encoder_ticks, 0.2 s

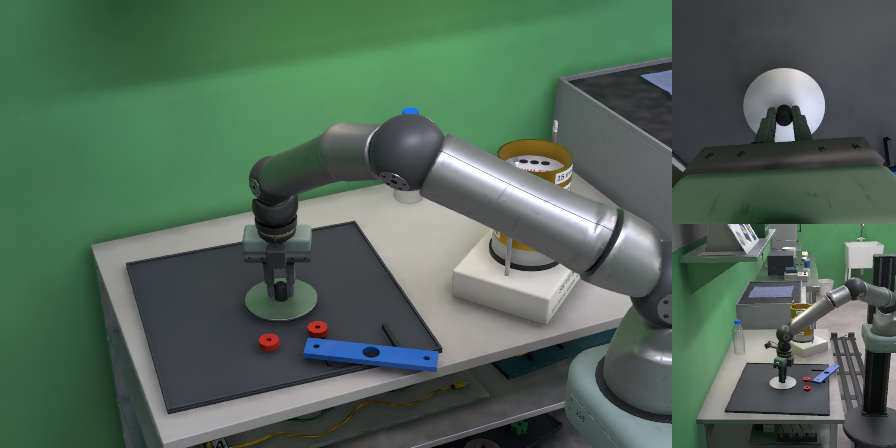R joints 33 63 -37 73 36 53 38, 409 -534 768, -4 -8 -100, -92 38 0, 22. Torso joints 466. Camera 820 860 1761, -30 -81 -51, -93 36 -2
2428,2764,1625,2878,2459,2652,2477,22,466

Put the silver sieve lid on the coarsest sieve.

2424,2748,1620,2883,2453,2662,2479,0,466
